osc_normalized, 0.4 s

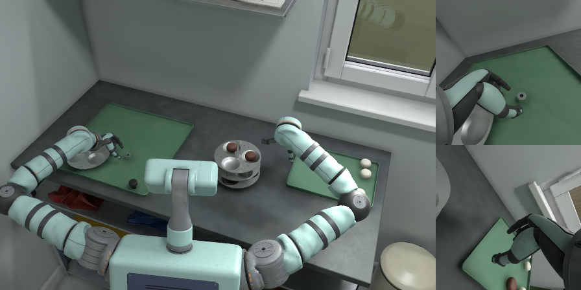R 612 -309 121, -3 -16 -99, 97 -25 1, 36, tips 13 6 105, 13 72 105, 6 36 62. L 618 322 55, 6 -47 -88, -99 -13 0, 27, tips 13 -12 104, 12 -67 106, 5 -36 62. Base. Camera -476 -177 1155, 73 9 -68, 12 -99 0

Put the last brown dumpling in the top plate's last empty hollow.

[-0.165, -0.538, -0.112, -0.105, 0.024, 0.095, 0.10, 0.000, 0.000, 0.000, 0.000, 0.000, 0.000, 0.000, 0.000, 0.000, 0.000, 0.000, 0.000, 0.000, 0.000, 0.000, 0.33, 0.000, 0.000, 0.000, 0.000, 0.000, 0.000, 0.000, 0.000, 0.000, 0.000, 0.000, 0.000]
